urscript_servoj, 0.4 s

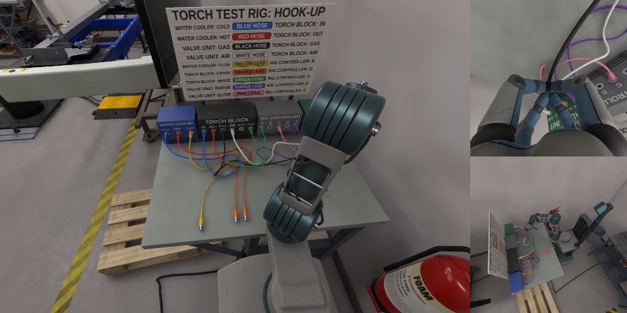R joints 3 40 1 119 -9 38 -36, 548 -246 132, 34 -15 -93, 94 2 34, 11, tips 0 -20 156, 19 0 155, 0 10 151, -10 0 151. Torso joints 577. Base. Head -6 49. Camera 18 155 686, 66 -7 -75, -10 -100 0
servoj([0.0566, 0.6905, 0.0239, 2.0840, -0.1620, 0.6663, -0.6216])
rq_move(238)
set_thumb([0.000, -0.020, 0.156])
set_index([0.019, 0.000, 0.155])
set_middle([0.000, 0.010, 0.151])
set_ring([-0.010, 0.000, 0.151])
set_torso([0.577])
set_base([0.000, 0.000, 0.0000])
set_head([-0.0997, 0.8487])

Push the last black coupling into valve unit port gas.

servoj([0.0780, 0.6823, 0.0486, 2.0601, -0.1858, 0.6621, -0.6423])
rq_move(255)
set_thumb([0.000, -0.010, 0.151])
set_index([0.002, 0.000, 0.145])
set_middle([0.000, 0.004, 0.147])
set_ring([-0.004, 0.000, 0.147])
set_base([0.000, 0.000, -0.0001])
set_head([-0.1011, 0.8486])
